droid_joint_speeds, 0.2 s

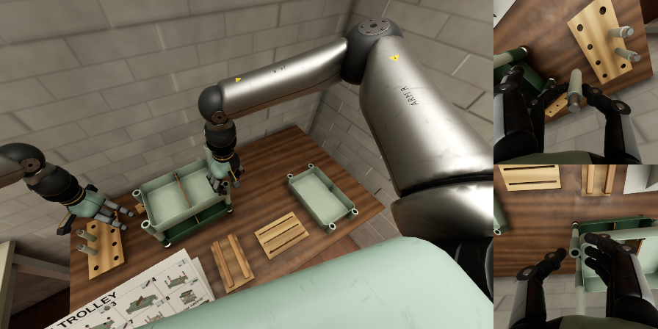R joints 103 19 -111 107 -70 6 73, 475 -55 290, 1 0 -100, -24 97 0, 28, tips 0 -24 145, 23 22 146, 0 22 147, -23 22 147. L joints 94 56 -116 96 -67 -1 15, 512 373 205, 1 1 -100, 41 91 1, 14, tips 0 16 143, 23 -83 143, 0 -16 146, -23 -83 143. Torso joints 813. Base. Camera 128 -20 833, 59 -17 -79, -28 -96 0

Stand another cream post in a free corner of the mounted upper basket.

[0.00, 0.00, 0.00, 0.00, 0.00, 0.00, 0.00, 0.77, 0.000, 0.000, 0.000, 0.000, 0.000, 0.000, 0.000, 0.000, 0.000, 0.000, 0.000, 0.000, 0.26, -0.19, 0.24, 0.15, -0.43, 0.16, 0.37, 1.00, 0.000, 0.000, 0.000, 0.000, 0.005, 0.001, 0.000, 0.000, 0.000, 0.000, 0.000, 0.000, 0.000, 0.000, 0.000, 0.00]
